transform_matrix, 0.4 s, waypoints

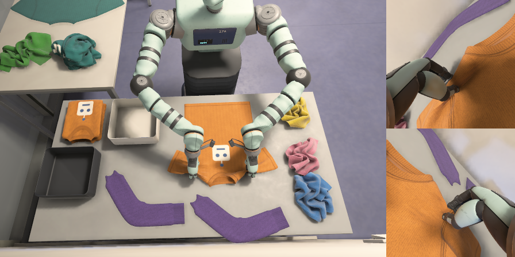R 698 -114 772, 0 0 -100, 98 -18 0, 0, tips 14 36 102, 17 48 105, 3 45 103. L 701 122 772, 0 0 -100, -99 -17 0, 0, tips 13 -35 103, 18 -47 105, 5 -46 104. Base. Camera 965 -98 1797, -42 -1 -91, 3 100 -3
right matrix: 0.180 0.984 -0.002 0.698 0.984 -0.180 -0.001 -0.114 -0.001 -0.001 -1.000 0.772; gripper: 0.000; thumb: 0.014 0.036 0.102; index: 0.017 0.048 0.105; middle: 0.003 0.045 0.103
left matrix: 0.172 -0.985 0.004 0.701 -0.985 -0.172 -0.001 0.122 0.001 -0.003 -1.000 0.772; gripper: 0.000; thumb: 0.013 -0.035 0.103; index: 0.018 -0.047 0.105; middle: 0.005 -0.046 0.104
base: 0.000 0.000 0.000

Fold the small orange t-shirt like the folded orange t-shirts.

right matrix: 0.180 0.984 -0.002 0.698 0.984 -0.180 -0.001 -0.114 -0.002 -0.002 -1.000 0.782; thumb: 0.018 0.065 0.084; index: 0.016 0.025 0.092; middle: 0.004 0.036 0.099
left matrix: 0.172 -0.985 0.002 0.701 -0.985 -0.172 -0.001 0.121 0.001 -0.002 -1.000 0.782; thumb: 0.018 -0.065 0.084; index: 0.016 -0.024 0.092; middle: 0.004 -0.036 0.099
